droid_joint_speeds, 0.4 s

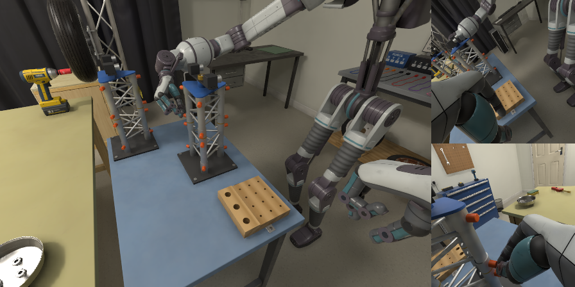R joints 50 46 -45 81 108 -60 -14, 673 -195 905, -40 58 -71, 82 58 0, 0, tips 21 50 153, 25 67 155, 9 55 89. L joints 51 83 -55 105 118 -66 -81, 483 440 965, 0 0 -100, 1 100 0, 9, tips 21 -37 153, 23 -80 155, 8 -55 93. Torso joints 546. Base. Camera 797 528 1283, -29 -75 -60, -93 36 -1

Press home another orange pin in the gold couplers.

[0.00, 0.00, 0.00, 0.02, -0.01, 0.01, 0.01, 1.00, -0.001, -0.004, 0.002, -0.001, 0.004, 0.002, 0.000, -0.002, -0.002, 0.00, 0.00, 0.00, 0.00, 0.00, 0.00, 0.00, 0.92, 0.000, 0.000, 0.000, 0.000, 0.000, 0.000, 0.000, 0.000, 0.000, 0.000, 0.000, 0.000, 0.000]
